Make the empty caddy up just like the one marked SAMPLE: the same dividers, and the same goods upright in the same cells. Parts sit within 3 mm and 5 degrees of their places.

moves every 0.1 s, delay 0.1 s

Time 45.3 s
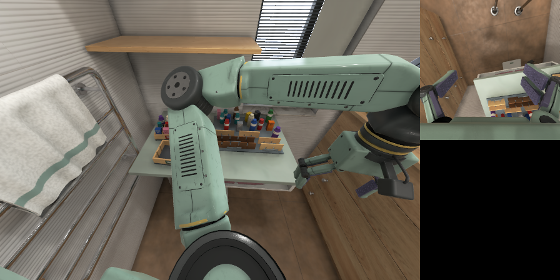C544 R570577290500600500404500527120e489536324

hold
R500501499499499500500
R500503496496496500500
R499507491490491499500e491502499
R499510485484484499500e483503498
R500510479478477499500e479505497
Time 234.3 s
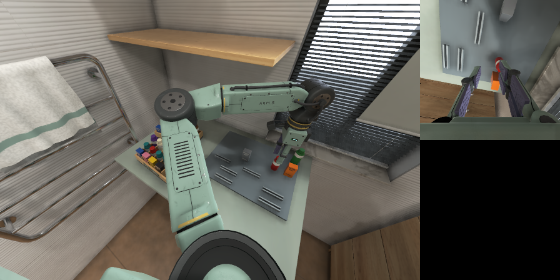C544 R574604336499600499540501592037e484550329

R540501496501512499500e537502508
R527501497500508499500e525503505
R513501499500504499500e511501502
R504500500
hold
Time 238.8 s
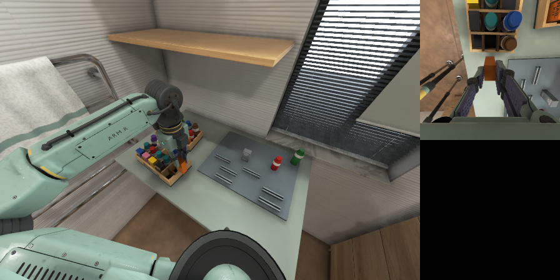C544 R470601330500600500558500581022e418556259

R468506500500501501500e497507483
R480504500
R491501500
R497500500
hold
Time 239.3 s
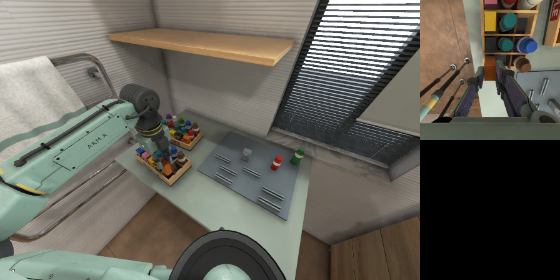C544 R458603330500600500559500581022e417558251

hold
R500507500
R499514500
R499521500
R500525500500501500500e498510499
R500523500
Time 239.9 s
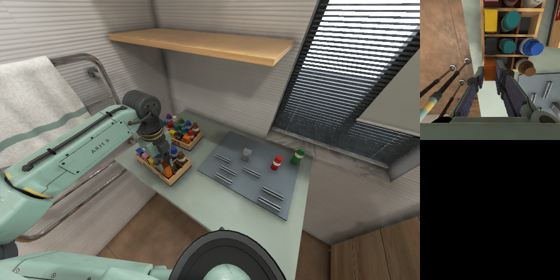C544 R457610330500600500559500581022e416563250

R500517500
R500509500
R501503500
hold
hold
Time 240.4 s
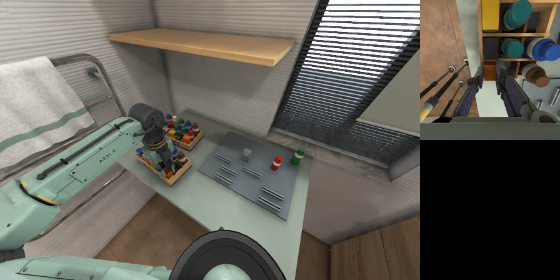C544 R458616330500600500560500580022e416565250

R500500500500500500510
hold
hold
hold
R500498500
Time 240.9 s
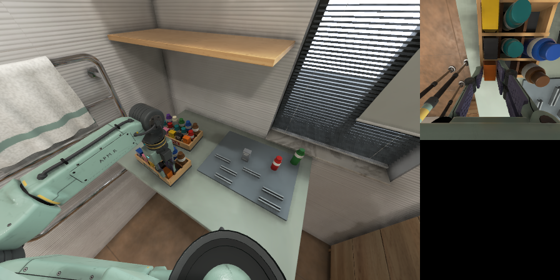C544 R458616330500600500560500580032e416565250

R500493500
R500485500
R503474500500499500500
R507466501500497500506e504479504
R519471503500492500500e506476511
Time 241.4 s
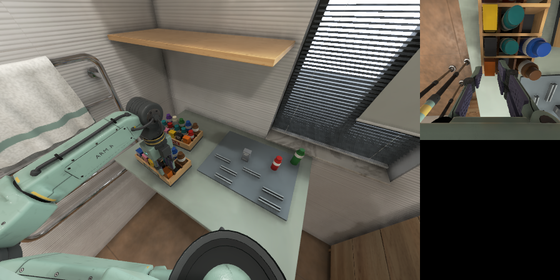C544 R458610330500600500559500581032e416562251

R531481504500487500500e507478518
R541492505500484500500e508480524
R546498506500483500500e510480528
R549502506500482499500e512480530
R549502506500481499500e514483533
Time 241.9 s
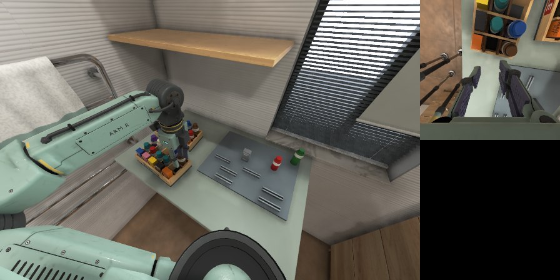C544 R475601332499600500539500592038e420550261

R548502505500481499500e513496539
R549502505500481499500e514501542
R548502506500481499500e516505544
R548502506500481500500e520502544
R548502506500481499500e523505544
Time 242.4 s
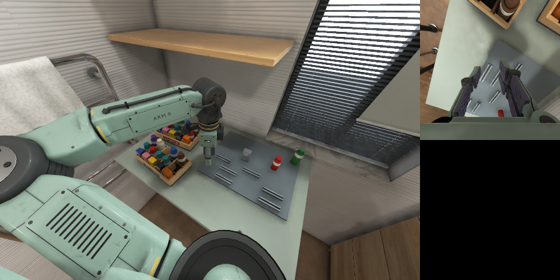C544 R505602335500600500500500600038e431547288

R548502506500481499500e526500540
R549502506500481499500e529502540
R548502506501482500500e532503539
R547502506501482500500e534501535
R549502506500481499500e537505535
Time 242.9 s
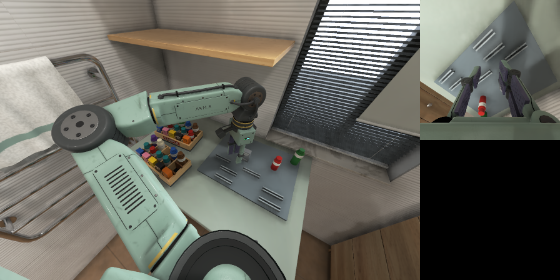C544 R531603338499600500466500594038e449547309

R549502506500481499500e539504532
R549502505501481499500
R548501505501481500500e543501525
R547501506500481500500e543507524
R545502506500482499500
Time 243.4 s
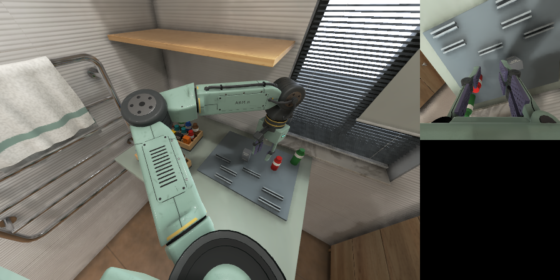C544 R557604341499600500435500576038e472549325

R542501505501484499500
R530500503501489499500
R519500502501493499500
R508500502
R502500501500499500500
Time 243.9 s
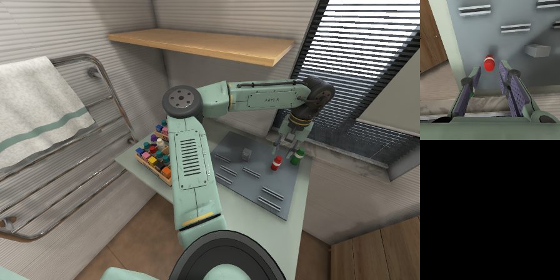C544 R574604343500600500420500560038e485548329

hold
hold
R499504500
R499509501
R500515501
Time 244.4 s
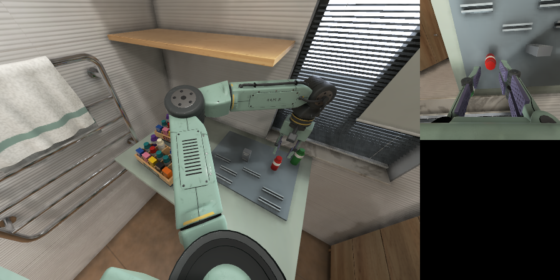C544 R574606343500600500420500560038e485549329

R500517500e498504501
R500515499e498504501
R500511500500500500477
R500507500
R500503500
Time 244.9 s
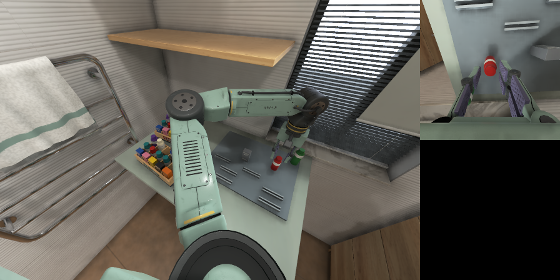C544 R574613343500600500420500560038e485552330

R500501500
hold
hold
hold
hold
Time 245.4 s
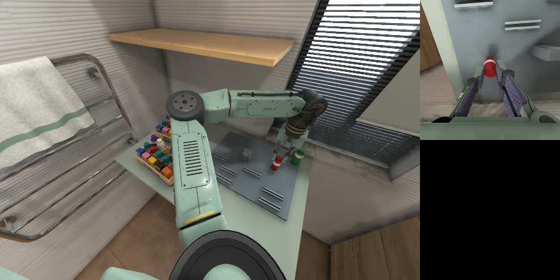C544 R574613343500600500420500560022e485552330

R500494500500500500504
R499486500
R493476500
R485471499e486485491
R472477498e473489488
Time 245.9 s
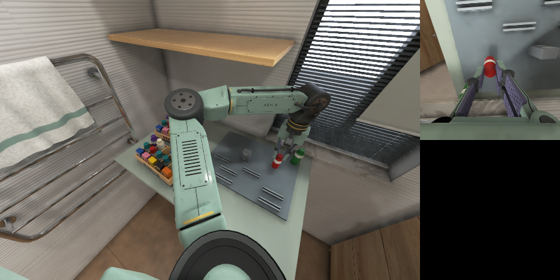C544 R573608343500600500420500560022e484550329

R460487498500500500500e463495485
R452495497e455501482
R450499497e455502479
R449500497
R448500497
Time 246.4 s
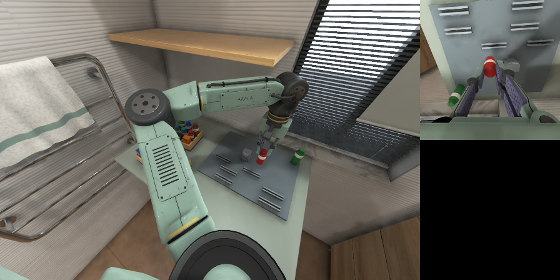C544 R549601342501600500420500560022e459548317

R449500497
R448501497e461507469
R449500497e464506467
R449499497e466509466
R450496497e469510466
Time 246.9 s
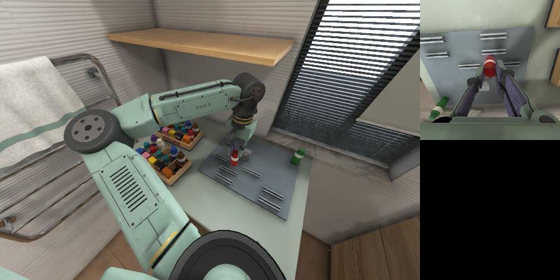C544 R523601340501600500420500560022e441552304

R450491497e473507465
R453484498e479499466
R454478498e484484461
R454475497e487482461
R454477497e488493466
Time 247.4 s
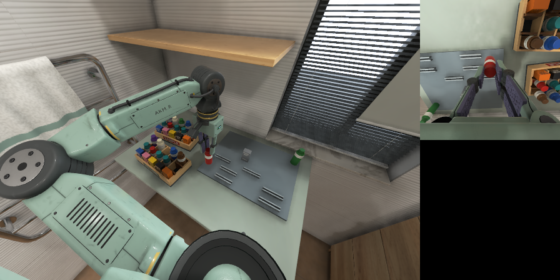C544 R494593339500600500420500560022e426551280

R453485498e489499469
R451493498e491493464
R454500497e493495468
R459507497e493504475
R472518499
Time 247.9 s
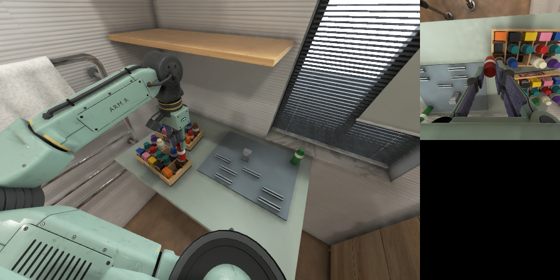C544 R469588338501600500420501560022e421551263

R485526500
R495525500
R499518500
R501509500
hold
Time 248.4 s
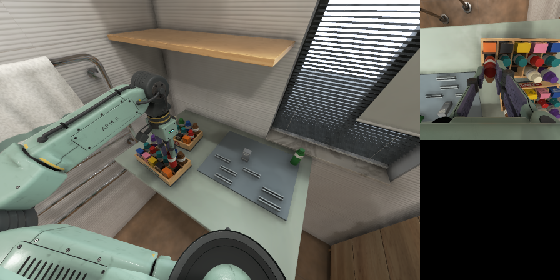C544 R463599337500600500420500560022e418557261

R500500500
hold
R500501500
R500507499
R500514499e498504496
R500520500
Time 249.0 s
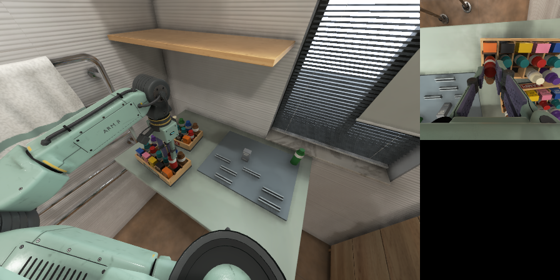C544 R463602337500600500420500560022e418558261

R500524500
R500523500
R500518500
R500510500
hold
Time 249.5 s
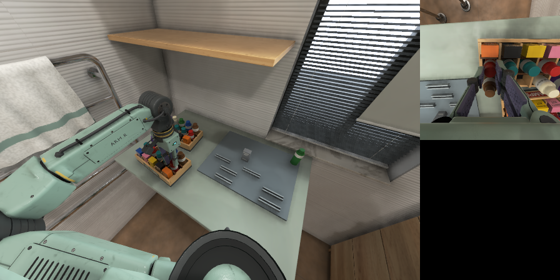C544 R463612337500600500420500560022e417564260

hold
R500500500500500500510
hold
hold
hold
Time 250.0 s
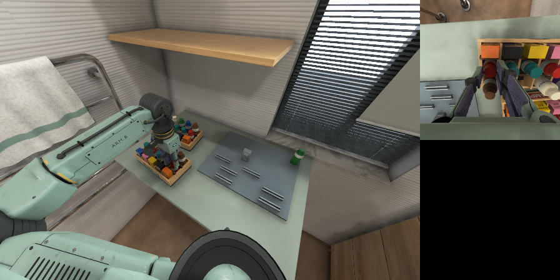C544 R463613337500600500420500560031e417564260

R500496500
R500490500
R502480500e503487502
R505470501e504482503
R515469502500500500503e506480509
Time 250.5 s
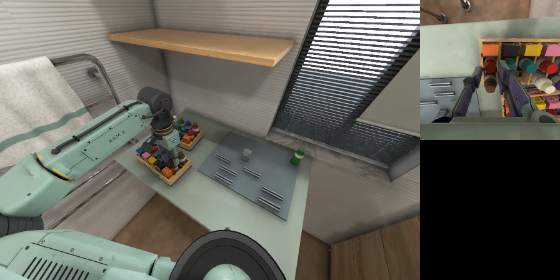C544 R464604337500600500420500560032e418559261

R528477503
R540488504
R547496505e512488531
R550501506e514487533
R552502505e517488535
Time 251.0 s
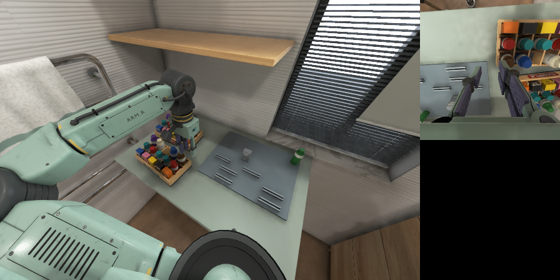C544 R485598339500600500420500560035e424551275

R553502505e520489537
R551502506e522489536
R552502506e525491538
R552503506
R552503505e528507542
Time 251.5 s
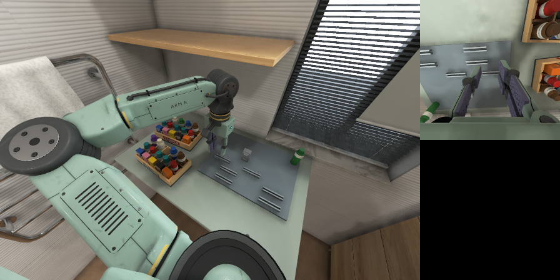C544 R514599342500600500420500560035e437545296

R552502505e532508542
R553502506e536500537
R553502506
R552502505
R551502506e541506530
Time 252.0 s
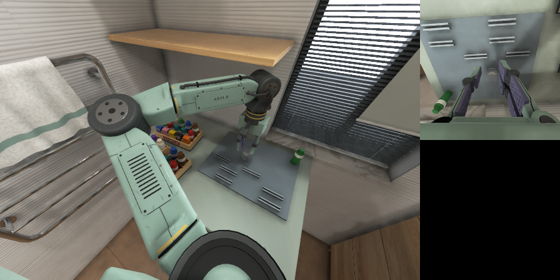C544 R542600345500600499420500560035e458546316

R551503506e543513530
R552503506
R551502506
R552502505
R552502505e548498512
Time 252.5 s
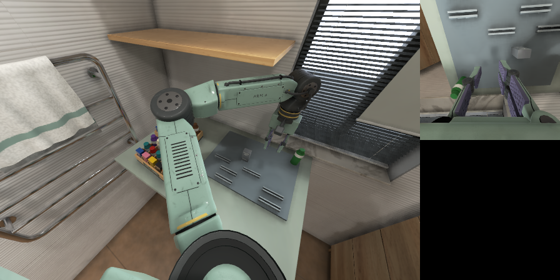C544 R571601348500600499420500560035e483550329

R552502506e549498509
R551501506e549501507
R548502506e546504504
R540502505e539503501
R527501503
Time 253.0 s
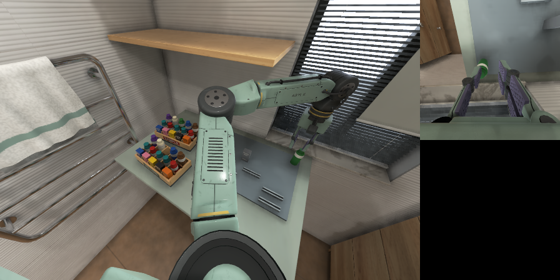C544 R595603350499600499420500560035e505550332

R515500502
R505500502
hold
hold
hold
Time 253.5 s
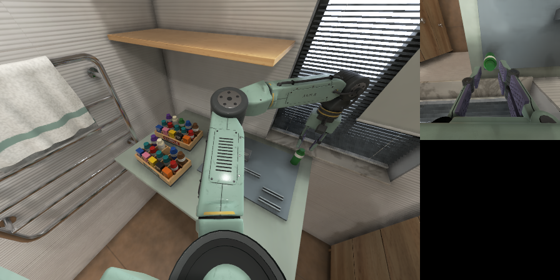C544 R600603351500600500420500560035e513551332

R500506500
R500513500
R500517500
R500515500500501500478
R500510500
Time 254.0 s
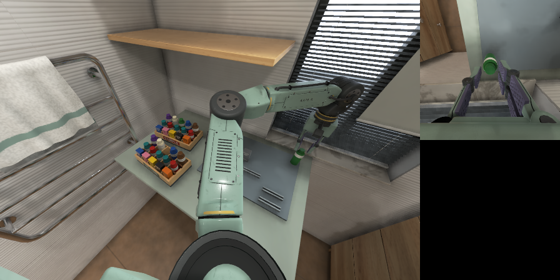C544 R601608351500600500420500560035e512553332

R500505500
hold
hold
hold
hold
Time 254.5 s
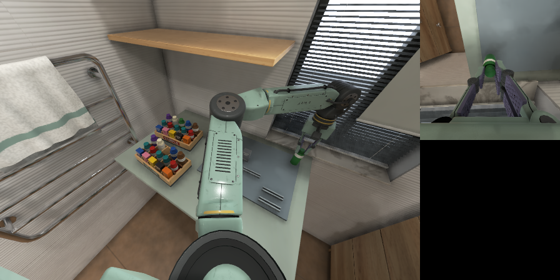C544 R601610351500600500420500560020e512555333

R500492500
R498485500e499490497
R491481498
R481482496
R468488494
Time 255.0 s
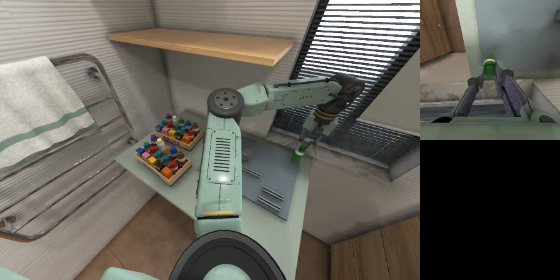C544 R596603350500600500420500560020e508551332

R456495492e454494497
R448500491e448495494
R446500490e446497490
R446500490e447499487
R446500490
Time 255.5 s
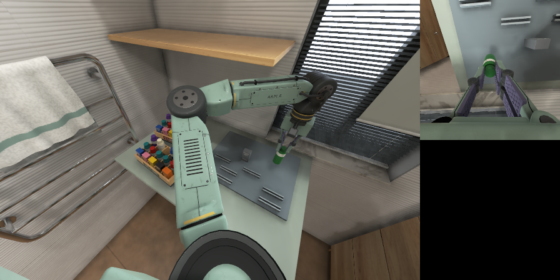C544 R570602345501600501420500560020e481549328

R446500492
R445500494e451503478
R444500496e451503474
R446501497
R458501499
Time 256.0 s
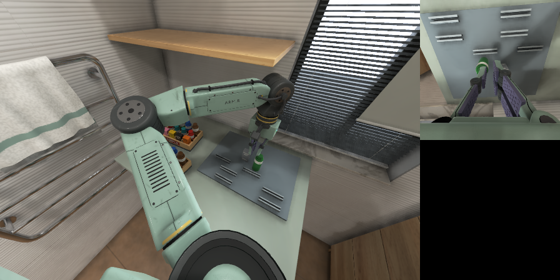C544 R540602342501600501420500560013e454551316

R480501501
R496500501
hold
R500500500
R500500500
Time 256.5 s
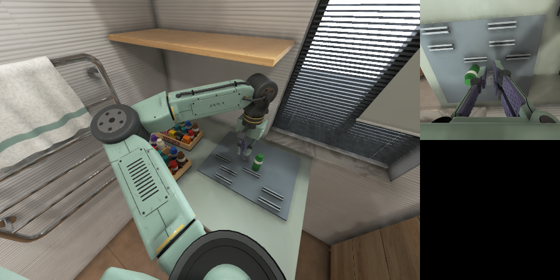C544 R535602343500600500420500560013e450552313

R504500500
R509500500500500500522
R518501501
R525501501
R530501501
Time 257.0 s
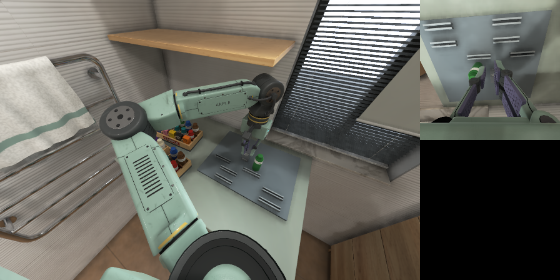C544 R541602343500600500420500560020e454552316

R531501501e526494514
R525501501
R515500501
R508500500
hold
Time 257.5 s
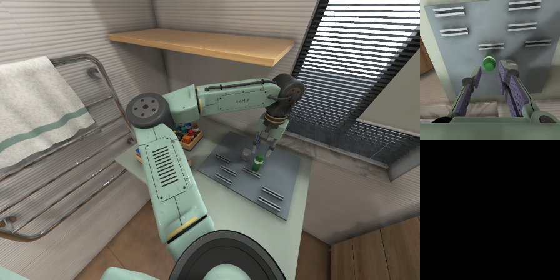C544 R553603343500600500420500560035e466550322

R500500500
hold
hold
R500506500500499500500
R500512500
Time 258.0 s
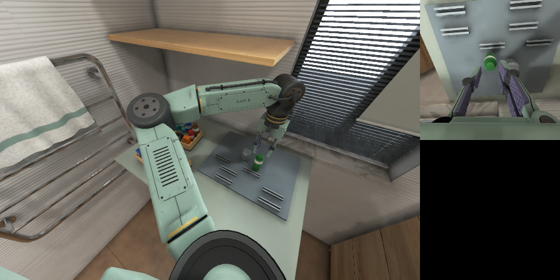C544 R553603343500600500420500560035e466551323

R499516501
R499515501500500500477
R500512500
hold
R500502500
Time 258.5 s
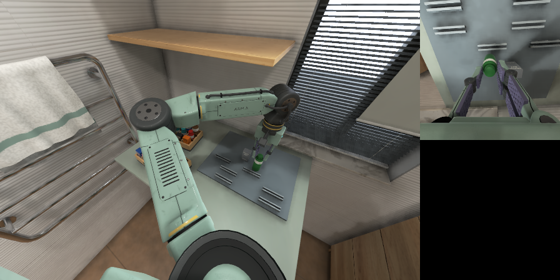C544 R553610343500600500420500560022e465554323

hold
hold
R500493500
R498485500e499490496
R491479501
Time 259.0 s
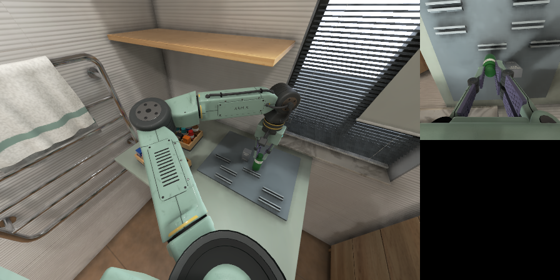C544 R553607343500600500420500559020e465552323

R481479503
R466485505
R455492507e466503479
R448494508e462504474
R446495508e464505472
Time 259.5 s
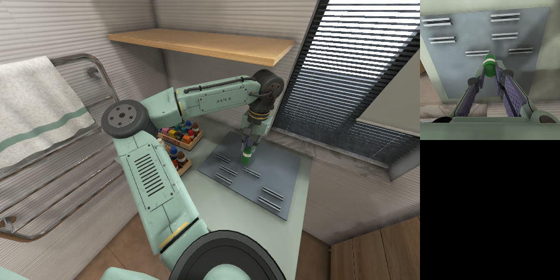C544 R534600346501600500420500560020e450552313

R447496508e467507472
R447497508e470507472
R446497509e473509473
R446498509e475505471
R447496508e480490467
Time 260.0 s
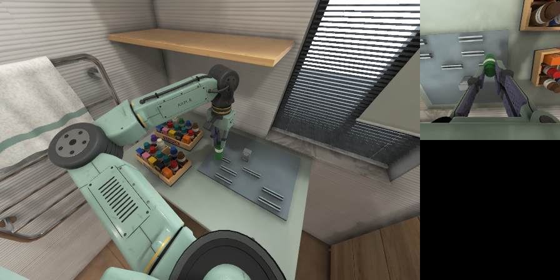C544 R505598351501600500420501560020e434556297

R449492507e484487468
R452481507e489490475
R456472508e493492482
R456469507e495491485
R456472507e496493487
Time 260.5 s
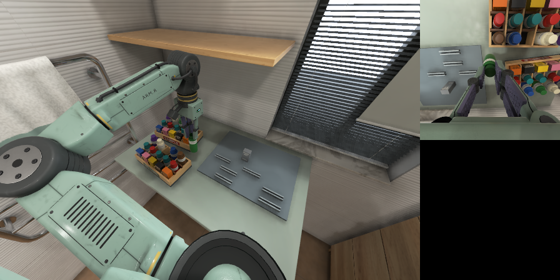C544 R478587355501600500420501560020e428551284

R453483507e496495487
R451494508e497489483
R455503507e496492484
R462509505e495502490
R477520504e494511494
